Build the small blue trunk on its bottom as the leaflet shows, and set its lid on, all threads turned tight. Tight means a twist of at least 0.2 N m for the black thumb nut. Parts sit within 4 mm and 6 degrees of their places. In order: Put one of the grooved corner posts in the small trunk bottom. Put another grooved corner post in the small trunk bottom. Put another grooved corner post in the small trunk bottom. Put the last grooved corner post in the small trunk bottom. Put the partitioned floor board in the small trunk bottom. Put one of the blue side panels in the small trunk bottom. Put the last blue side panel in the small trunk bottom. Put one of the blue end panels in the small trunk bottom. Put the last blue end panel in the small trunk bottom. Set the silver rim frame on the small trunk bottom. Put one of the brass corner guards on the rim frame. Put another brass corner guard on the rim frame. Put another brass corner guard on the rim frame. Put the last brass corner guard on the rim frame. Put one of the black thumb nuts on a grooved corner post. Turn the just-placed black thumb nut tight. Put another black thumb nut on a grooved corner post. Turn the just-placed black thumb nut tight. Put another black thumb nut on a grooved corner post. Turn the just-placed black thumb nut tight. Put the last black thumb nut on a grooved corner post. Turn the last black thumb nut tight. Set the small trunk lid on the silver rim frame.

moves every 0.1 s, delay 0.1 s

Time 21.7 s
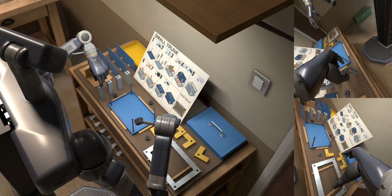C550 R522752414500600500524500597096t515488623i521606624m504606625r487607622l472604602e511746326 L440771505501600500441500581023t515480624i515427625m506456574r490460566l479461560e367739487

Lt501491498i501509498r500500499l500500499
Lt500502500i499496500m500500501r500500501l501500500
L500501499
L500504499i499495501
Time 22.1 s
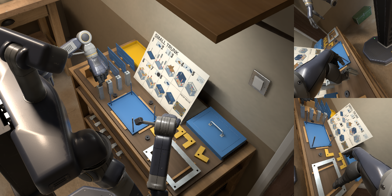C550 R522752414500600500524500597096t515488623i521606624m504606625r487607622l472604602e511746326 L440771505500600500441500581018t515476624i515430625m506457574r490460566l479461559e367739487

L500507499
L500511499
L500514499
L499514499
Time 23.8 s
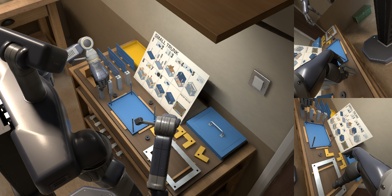C550 R522752414500600500524500597096t515488623i521606624m504606625r487607622l472604602e511746326 L441780505500600500441500581011t515473624i515435626m506457575r490460566l479461559e368742485

Li500504499
Lt501485496i502515495m500500497r500500498l500500498
Lt503473490i505526489r500500497l500500497
Lt504467486i506530485m500500497
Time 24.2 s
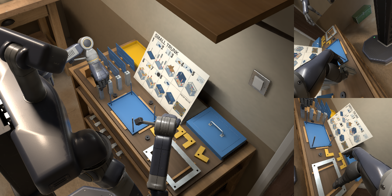C550 R522752414500600500524500597096t515488623i521606624m504606625r487607622l472604602e511746326 L441780505500600500441500581009t515471624i515438625m506456573r490460565l479461558e368742485

Lt503467486i506531485m500500497r500500497l501499497
L499499499t503468487m500500497r500500497
Lm500500497l501499498
L499495499m500500497r500500497l500500498
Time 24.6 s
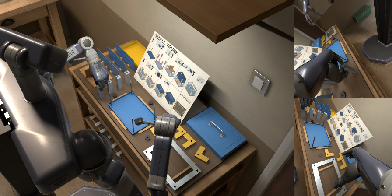C550 R522752414500600500524500597096t515488623i521606624m504606625r487607622l472604602e511746326 L440780505500600500441500581008t515470624i516438625m506456570r490460562l479460555e368742485

L500490499
L500485499m500500497r500499497l500500498
L499482499
L499483499m500500497r500499498l500499498e499491507
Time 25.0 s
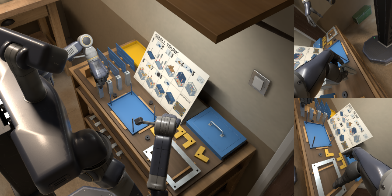C550 R522752414500600500524500597096t515488623i521606624m504606625r487607622l472604602e511746326 L440774505500600500441500581008t515470624i516438625m507456566r490459558l479460553e368741486

L500486499
L499492499t504468486m500499498r500499498
hold
L500499499
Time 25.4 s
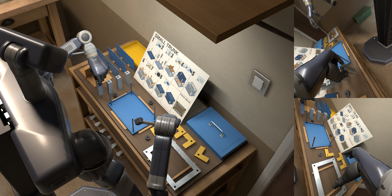C550 R522752414500600500524500597096t515488623i521606624m504606625r487607622l472604602e511746326 L440771505500600500441500581008t515470624i516438625m507456564r490459557l478459551e367738488

L500499499m500500499r499498499l500499500
L500498499
L501495499500498500500
L503490499500496500500
L507480500501492500500
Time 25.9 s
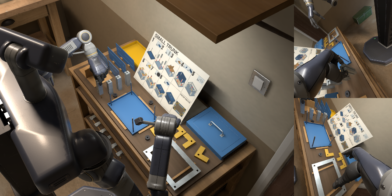C550 R522752414500600500524500597096t515488623i521606624m504606625r487607622l472604602e511746326 L441770505500600500440500580008t515470624i516438625m507455563r490457556l478458551e367738488

L511470501501487500500
L515461501500483500500e502487511
L518456501500480500500e503483514
L519458501500478500500e504484513
